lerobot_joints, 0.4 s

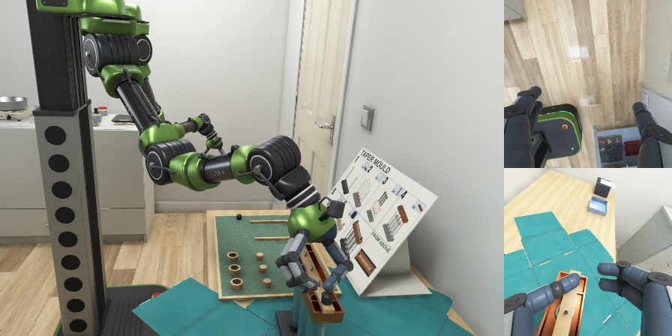R joints 56 46 66 12 -68 90, 487 -893 1035, -7 -75 -66, -94 -17 30, 22, tips 0 -19 127, 12 20 130, -12 21 130. L joints 54 17 76 38 -79 107, 441 594 749, 1 0 -100, 96 -28 1, 126, tips 0 75 145, 12 -74 147, -12 -74 147. Torso joints 600. Base. Camera 278 -1360 1407, 18 93 -33, 98 -17 5
{"right_j1.pos": 55.7, "right_j2.pos": 46.2, "right_j3.pos": 65.8, "right_j4.pos": 12.1, "right_j5.pos": -67.7, "right_j6.pos": 90.4, "right_grip.pos": 17, "right_thumb_x.pos": 0.0, "right_thumb_y.pos": -18.7, "right_thumb_z.pos": 127.5, "right_index_x.pos": 11.5, "right_index_y.pos": 20.1, "right_index_z.pos": 130.2, "right_middle_x.pos": -11.5, "right_middle_y.pos": 20.5, "right_middle_z.pos": 130.3, "left_j1.pos": 53.5, "left_j2.pos": 16.5, "left_j3.pos": 76.4, "left_j4.pos": 38.3, "left_j5.pos": -79.0, "left_j6.pos": 107.1, "left_grip.pos": 100, "left_thumb_x.pos": 0.0, "left_thumb_y.pos": 75.2, "left_thumb_z.pos": 145.4, "left_index_x.pos": 11.5, "left_index_y.pos": -74.1, "left_index_z.pos": 146.5, "left_middle_x.pos": -11.5, "left_middle_y.pos": -74.1, "left_middle_z.pos": 146.5, "t1.pos": 599.9, "forward.pos": 0.0, "left.pos": 0.0, "turn_left.pos": 0.0}

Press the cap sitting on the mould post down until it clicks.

{"right_j1.pos": 55.7, "right_j2.pos": 46.2, "right_j3.pos": 64.3, "right_j4.pos": 12.0, "right_j5.pos": -67.0, "right_j6.pos": 90.1, "right_grip.pos": 23, "right_thumb_x.pos": 0.0, "right_thumb_y.pos": -26.7, "right_thumb_z.pos": 132.3, "right_index_x.pos": 11.5, "right_index_y.pos": 20.2, "right_index_z.pos": 130.1, "right_middle_x.pos": -11.5, "right_middle_y.pos": 20.5, "right_middle_z.pos": 130.2, "left_j1.pos": 53.4, "left_j2.pos": 16.5, "left_j3.pos": 76.7, "left_j4.pos": 38.1, "left_j5.pos": -79.1, "left_j6.pos": 107.4, "left_grip.pos": 100, "left_thumb_x.pos": 0.0, "left_thumb_y.pos": 75.2, "left_thumb_z.pos": 145.4, "left_index_x.pos": 11.5, "left_index_y.pos": -74.1, "left_index_z.pos": 146.5, "left_middle_x.pos": -11.5, "left_middle_y.pos": -74.1, "left_middle_z.pos": 146.5, "t1.pos": 599.2, "forward.pos": 0.0, "left.pos": 0.0, "turn_left.pos": 0.0}
